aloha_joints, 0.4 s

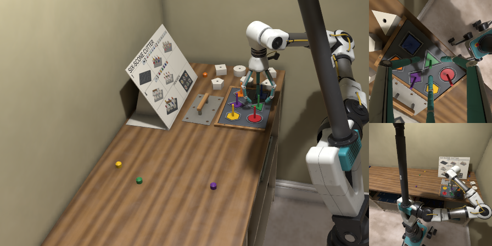R joints 139 68 -86 128 118 -109 -52, 503 -299 61, 0 -3 -100, -44 90 -3, 65, tips 0 -39 199, 33 20 199, -33 20 200. Torso joints 121. Base. Camera -120 1110 1074, 47 -66 -59, -84 -53 -7
[2.425, 1.184, -1.493, 2.226, 2.057, -1.907, -0.904, 0.37, 0.000, -0.039, 0.199, 0.033, 0.020, 0.199, -0.033, 0.020, 0.200, 0.121, 0.000, 0.000, 0.000]

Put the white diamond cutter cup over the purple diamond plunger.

[2.455, 1.173, -1.473, 2.167, 2.087, -1.959, -0.908, 0.37, 0.000, -0.040, 0.199, 0.034, 0.020, 0.199, -0.034, 0.020, 0.200, 0.122, 0.000, 0.000, 0.000]
